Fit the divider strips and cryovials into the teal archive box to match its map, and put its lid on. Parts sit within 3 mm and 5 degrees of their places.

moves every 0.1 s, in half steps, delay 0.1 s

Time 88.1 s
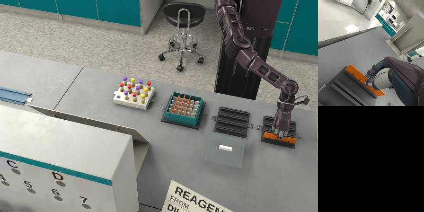C546 R620779479500600500472500404000t513534604i520545605m506545605r491534555l482533550e578719547

R503492503t501510496i499495498l501500498
R501474504m500494497r500500498e493496498
R497448505r500500498l500500498e482486497
R484424509e465460495
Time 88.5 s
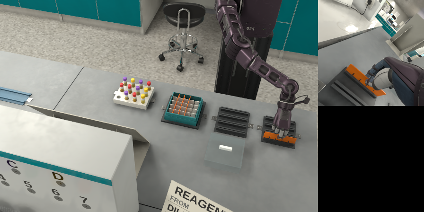C546 R621778479500600500472500404000t513535604i520545605m505545605r492534552l483533547e578718547

R469420515500496500500m499495498r500500498l500500498e445448497
R447444526500486500500e413458502
R433474534500476500500r500500498l500501498e393478512
R425492536498466501500e383484521
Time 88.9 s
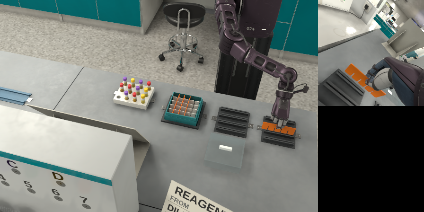C546 R615764482500600500475500403000t513535604i520545605m505545605r492533550l482533545e567711547

R426498538498460501500
R428500537498458501500r500501499l500501499
R429500537498458501500
R428500537498458501500
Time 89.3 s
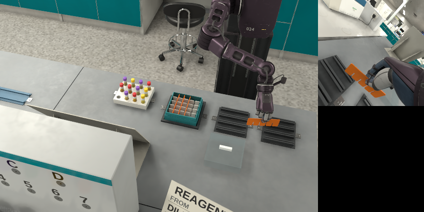C546 R601763489500600498500498400000t513535604i520545605m505545605r492534549l482534543e545709552

R428500537500458500500
R429500537500458500500r500501499
R431500536498460501500
R429500537498460501500
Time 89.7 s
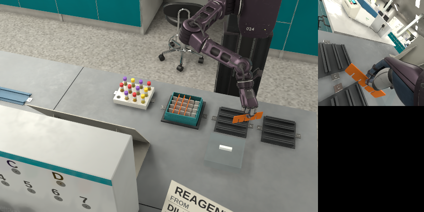C546 R586763496500600496528496404000t513535604i520545605m505545605r492535548l482535543e528709562

R429498535498460501500
R429498535498458501500
R429500535498458501500
R427500536498458501500
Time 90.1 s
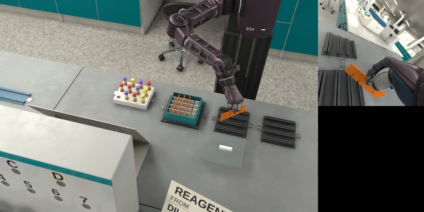C546 R572763502501600495552495415000t513535604i520545605m505545605r492535547l482535543e515709573

R427500536498458501500
R429498535496458501500
R431500536499458502500
R431500534499458502500
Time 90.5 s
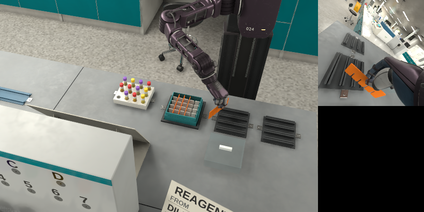C546 R558763509503600493574493433000t513535604i520545605m505545605r492535547l482535543e507712584

R429500535498456501500e483508534
R427500536498456501500
R431500534498460501500
R440502532499468502500
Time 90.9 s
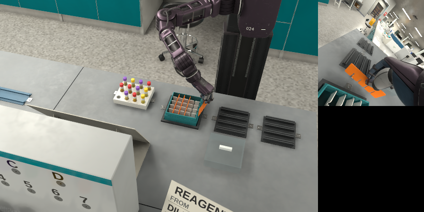C546 R543763516505600492590493456000t513535604i520545605m505545605r492535547l482535543e504714591

R453504524499478502500
R473510514
R488512508
hold
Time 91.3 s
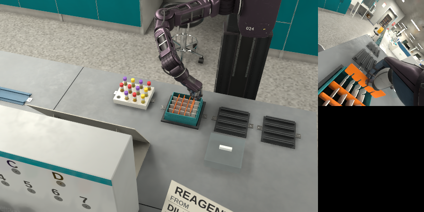C546 R534765521505600492596493472000t513535604i520545605m505545605r492535547l482535543e503715593

R501500502500500500500
hold
hold
R502500501498496499500
R502500501495494497500
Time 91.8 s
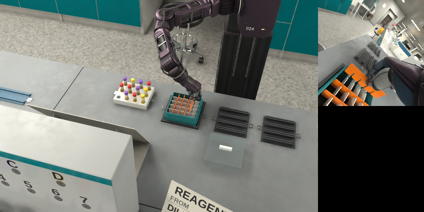C546 R533765521505600492596493472000t513535604i520545605m505545605r492535547l482535543e503715593

R502504501
R502508501
R503512503
R503512503
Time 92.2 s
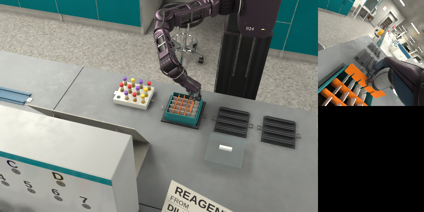C546 R533766521507599490596491475000t513535604i520545605m505545605r492535547l482535543e503716594

R501512504t500509497m500495497r500501499
R501512504
R503514503502498499500
R502518501
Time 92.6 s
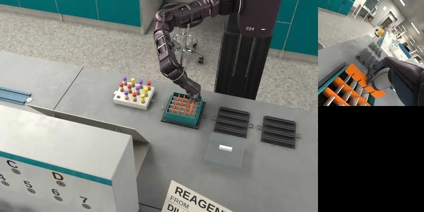C546 R533769522507599490596491475000t512534604i519545605m505545605r492536547l482535543e503717594

R501526498506500498500
R501534496508500498500
R501528496508500498500
R501518498506500498500
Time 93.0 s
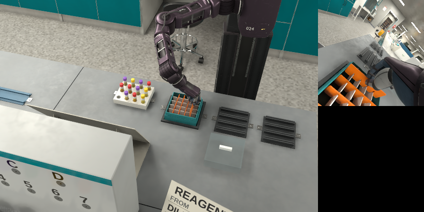C546 R533774521508599494596491475000t512534604i519545605m505545605r492536547l482535543e504719591

R502506499
hold
hold
Rt501507498i499496499m500496499
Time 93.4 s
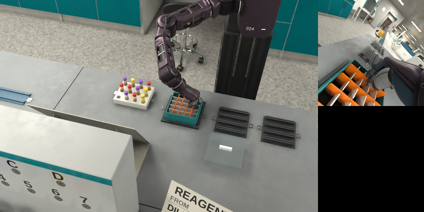C546 R533777521509600496596490475000t512534604i519545605m505545605r492536547l482535543e505721590

Rt500502499i500499499m500499499
Rt500499500i500501500m500501500
Rt500497500i500503500m500503500
Rt500495500i500505500m500505500
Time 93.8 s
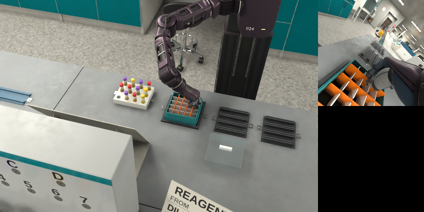C546 R533777521509600496596490475000t512533604i520546605m506545605r492536547l482535543e505721590

Rt500494500i500506500m500506500r500499503l500500502
Ri500504500l500499503
Rr500498506l501498505
R502496501r500499503l500499503
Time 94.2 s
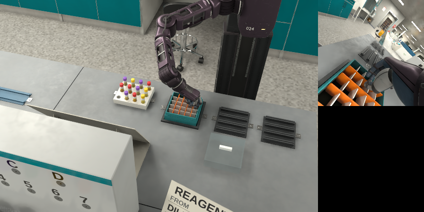C546 R533776521509600496596490475011t512528604i520552605m506552605r492535549l482534544e505721590

R502490501l500500503
R502484501r500500502l500500501e498488501
R508478498500502494500l500500501
R513476496499504488500l500500501
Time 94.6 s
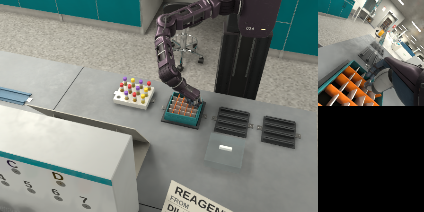C546 R533775521509600496596490475013t512527604i519552605m506552605r492534552l482533548e505720590

R515488496499504488500r500500502
R514502498500504492500l501499501
R508514500
R504520501
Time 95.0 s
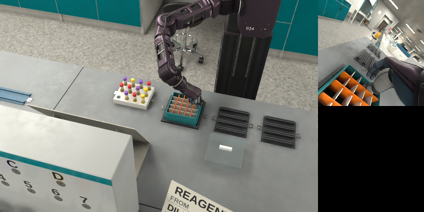C546 R536773520516599496595484472013t512527604i519552605m506552605r492534555l482533549e505720590

R501518502
R501512502
hold
hold
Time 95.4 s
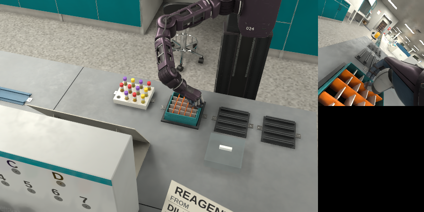C546 R536776520516599496594483472013t512527604i519552605m506552605r492534555l482532550e505721590

hold
R502494501t500493500i500507500m500507500
R502490501
R502484501
R502478501
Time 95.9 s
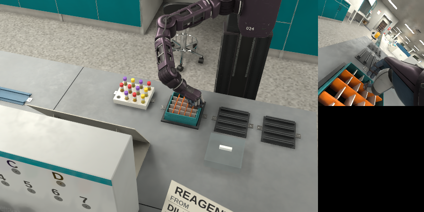C546 R536776520516599496594483472022t512522604i520557605m506557605r492534555l482532550e505721590

R497466505500508500500
R491458507500516500500
R479462514502528499500
R471478521504536501500
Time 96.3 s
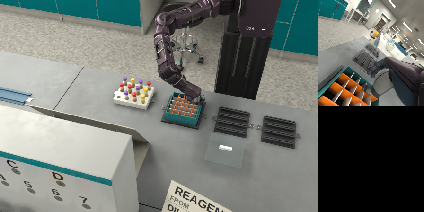C546 R535770520516599495593483467027t512520604i520559605m506559605r492534555l482532550e503719592

R466490526504540501500
R464496527502542501500
R463496525502542501500
R463498525504540501500
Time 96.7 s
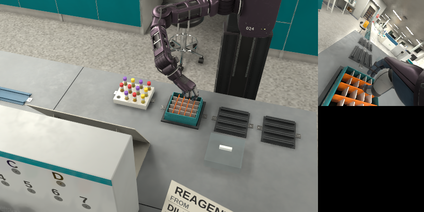C546 R528767525514599493582485444027t512520604i520559605m506559605r492534555l482532550e499716603

R463498525504540501500
R463498525504540501500
R463498525504542501500
R463498525505542503500
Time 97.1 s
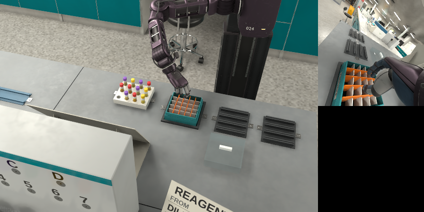C546 R521767529512599493563487424027t512520604i520559605m506559605r492534555l482532550e497714614

R463498525503540503500
R463496525502540501500
R463498525504542501500
R465498524504542501500
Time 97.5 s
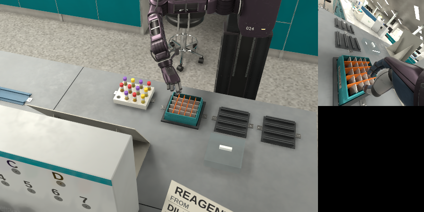C546 R513767534508599492540490409027t512520604i520559605m506559605r492534555l482532550e496712623

R465498523505540503500
R463498523504540501500
R463498525504540501500
R463498525504542501500
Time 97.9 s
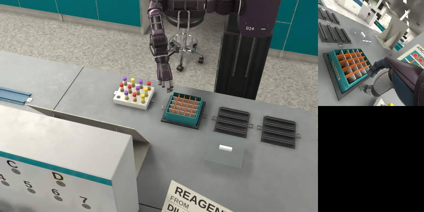C546 R505766539506600494514493401027t512520604i520559605m506559605r492534555l482532550e496711630

R465498523505542503500
R463498523505542503500
R463498523505540503500
R463498523502540501500
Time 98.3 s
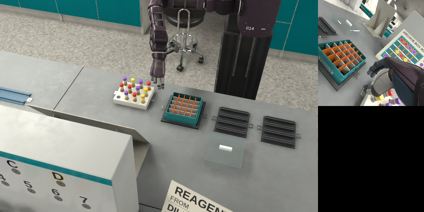C546 R498766544503600495486496401027t512520604i520559605m506559605r492534555l482532550e497710635

R465498523502542501500
R463498525504542501500
R463498523505542503500
R463498523505540503500
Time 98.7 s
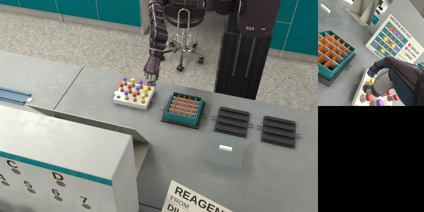C546 R490766549502600497459498409027t512520604i520559605m506559605r492534555l482532550e497709638

R463498523505538503500
R462498526504534501500
R454498530502522501500
R449498531
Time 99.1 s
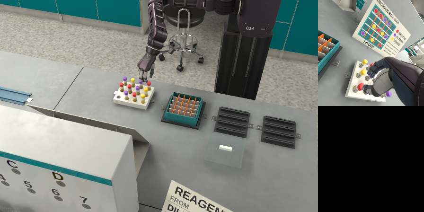C546 R483766553500600499439500421027t512520604i520559605m506559605r492534555l482532550e497708639

R465498523
hold
R500498500500500500500
hold
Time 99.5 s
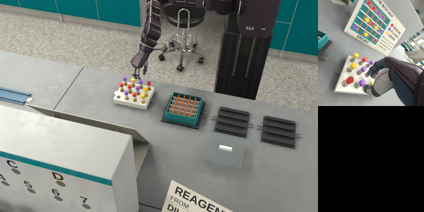C546 R475766558500600500434500425027t512520604i520559605m506559605r492534555l482532550e498707642

hold
R500522500
R498542501
R498548501
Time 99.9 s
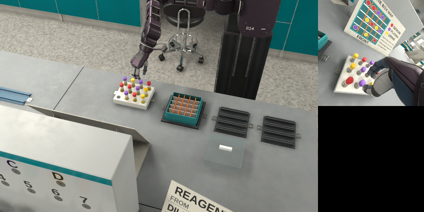C546 R475766558500600500434500425027t512520604i520559605m506559605r492534555l482532550e498708642

R500536500
R502520501
hold
hold
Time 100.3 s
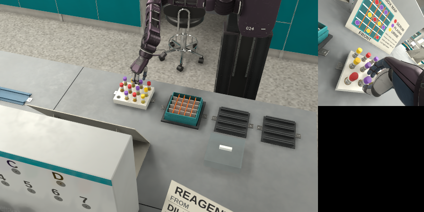C546 R474774558500600500434500425027t512520604i520559605m506559605r492534555l482532550e498708640

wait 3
R501498498
R501500496
hold
hold
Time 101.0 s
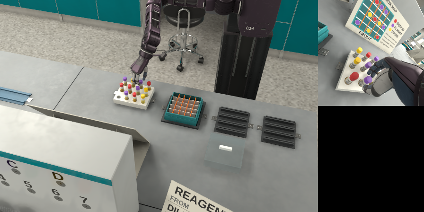C546 R474774558500600500434500425027t512520604i520559605m506559605r492534555l482532550e498708640

hold
Rt500505500i500496500m500495500
hold
Ri500496500m500495500
Rt500504500i500496500m500495500
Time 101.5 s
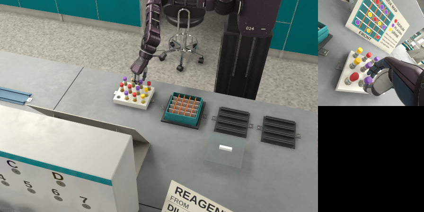C546 R474774558500600500434500425020t512523604i520556605m506556605r492534555l482532550e497708639

Ri500496500m500495500
Rt500503500i500496500m500495500
Rt500499500i500496500m499500500
Ri500496500m500501500
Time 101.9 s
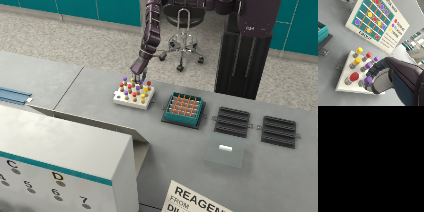C546 R474774558500600500434500425014t512525605i520552605m506551606r492534555l482532550e497708639

Rt500503499i500499500m500498499
Rt501509498i500499499m500495498r500500499l500501499
R502496499t501510498i500499499r500500497l500500498
R502480499t501510497i499497498m500495498
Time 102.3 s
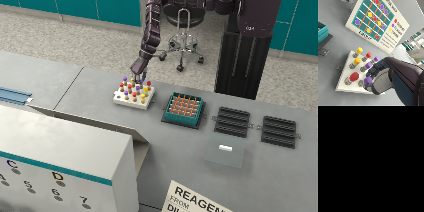C546 R474774558500600500434500425013t512525604i520550605m506551605r492534555l482533550e497708639

R502458499i499496499l501500498
R502430501r500500498l501500498
R508412498m499494498r500500498
R536420488500494500500r500500498l500500498
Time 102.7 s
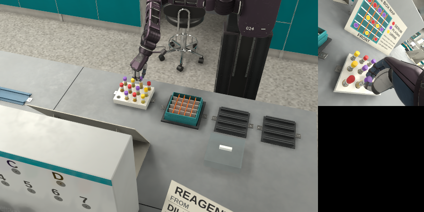C546 R474767558500600500434500425011t513527604i520551605m506551605r492534552l483533547e498707641

R568444474500488500500t501510497i499495498r499500498l500500498
R593472463500482500500t501511497m500493497r499500498
R604490458500480500500t501513496i499494498r500501498l500501498
R610500456502478499500
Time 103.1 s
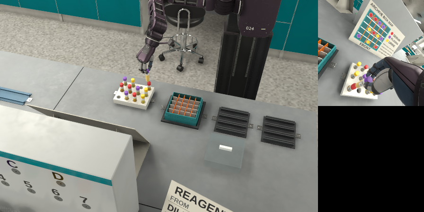C546 R485755554500600500439500421011t513527604i520550605m505550605r492534550l482533545e498707641

R610500456502476499500
R610500456500476500500r500501499l500501499
R611500458499478498500
R611500458499478498500
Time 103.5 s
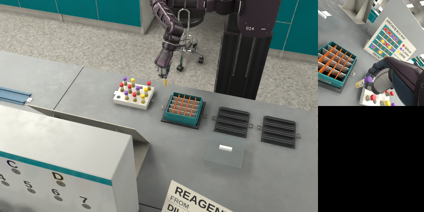C546 R505755546500600500452500412011t513527604i520550605m506550605r492535548l482534543e496709631

R611498458500478500500
R611500458500476500500r499501499l500501500e507516415
R609502458500478500500e511512414
R588514466500486500500t500511497i499495498
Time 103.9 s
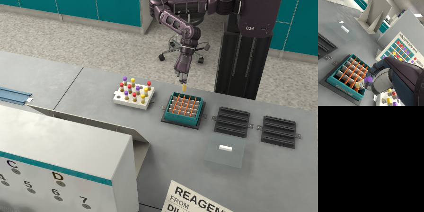C546 R527755537500600500465500406011t513527604i520550605m506550605r492535547l482535543e497713616

R564528477500494500500t500508498i500497499m499495498
R535532490t500509498m499494498
R513526496m500495498
R502514501i499497499
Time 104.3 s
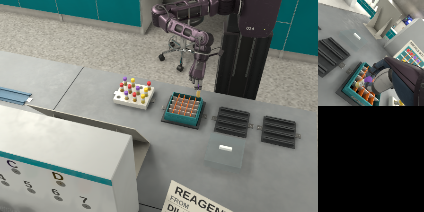C546 R540760532500600500471500404011t513526604i520550605m505550605r491536547l482535543e499716603

hold
hold
hold
R502506499499500502500
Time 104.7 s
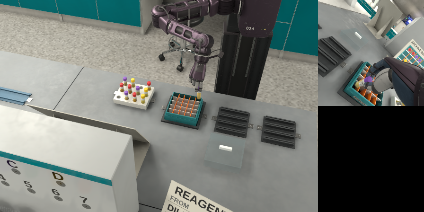C546 R540762532500600500471500404011t513527604i520550605m506550606r491536547l482535543e499716603

R502516501498500507500
R502528501
R502538501
R502542499
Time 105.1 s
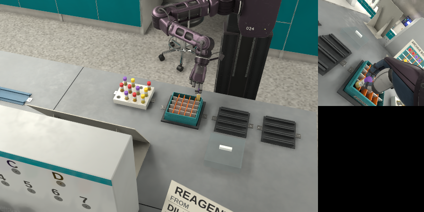C546 R540765532497600499471499404011t513527604i520550605m506550606r491536547l482535543e499718603

R502544501
R502536501
R502526501
R502514499
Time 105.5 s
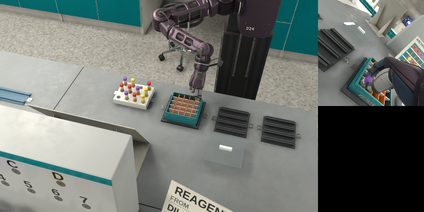C546 R540773532497600499471499404011t513527604i520550605m506550606r491536547l482535543e500720603

R502506499
hold
hold
R501500502
Rt500507498i500498499m499495498
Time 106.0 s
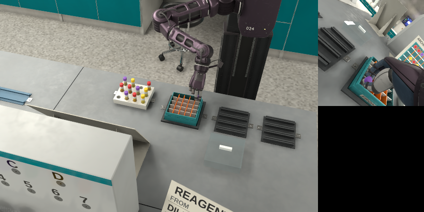C546 R540775532497600499471499404011t513527604i520550605m506550606r491536547l482535543e500721602

Rt500502500i500499500m500498500
Rt500499500i500501500m500501500
Rt500497500i500503500m500503500
Rt500495500i500505500m500505500
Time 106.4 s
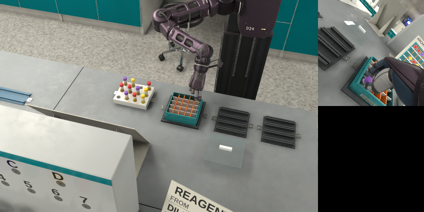C546 R540774532497600499471498404013t512525605i520551605m505551606r491536547l482535543e500721603

Rt500493499i500508500m500509499r500499504l500498502
Rt500496500m500506500r500499503l500499502
Rr500498506l501498505
Rr500500503l500499502
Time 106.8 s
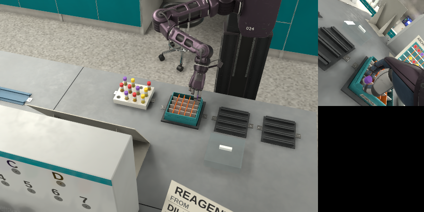C546 R540775532497600499471499404027t512519604i520558605m505559605r491535550l482534544e500721603

Rr500500503l501498503
R502496499r500500502
R502488499l501500502
R498476501r500500502l500500501
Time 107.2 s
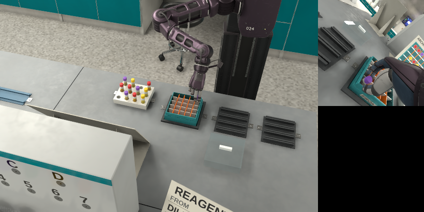C546 R540775532497600499471499404028t512519605i520559605m505559606r491534553l482532548e500721603

R477464507500502500500
R448462513500506500500r500500501l500500501
R416472518500512500500
R396488522501514498500l500501501
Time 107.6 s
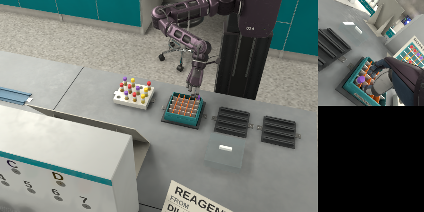C546 R535769533497600499470499405028t512519605i520559605m505559606r491534555l482532549e498718607

R386498524501516498500
R384500525499516498500
R384498525500516500500
R384498523500516500500
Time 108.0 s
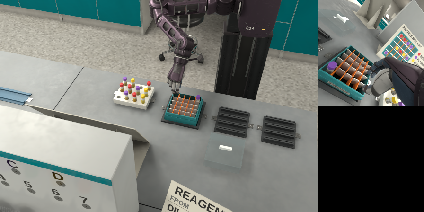C546 R514768538499600500460500408028t512519605i520559605m505559606r491534555l482533550e496714621

R384498523500516500500
R388502522499516498500
R404512521500512500500
R426526517500508500500
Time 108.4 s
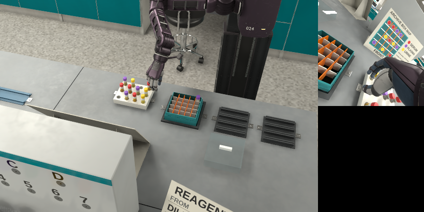C546 R491768542500600500451500413028t512519605i520559605m505559606r491534555l482533550e496711629

R459534510
R484532502
R500522500
R504508499
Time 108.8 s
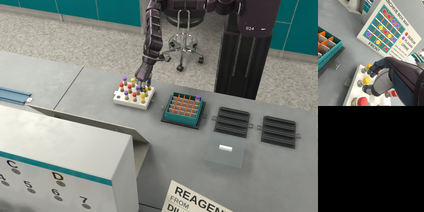C546 R481773545500600500448500415028t512519605i520559605m505559606r491534555l482533550e496711630

hold
hold
hold
Rt500506500i500496501m500494500
hold
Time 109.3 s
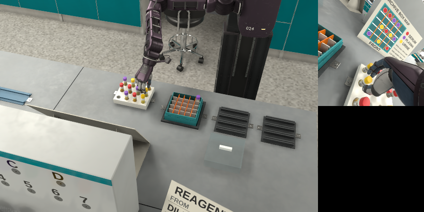C546 R481774545500600500448500415027t512519605i520559605m505559606r491534555l482533550e496711629

Rt500506500i500495500m500494499
Rt500505500i500493500m500494500
Rt500505500i500493500m500494500
Rt500501500i500494500m500499500
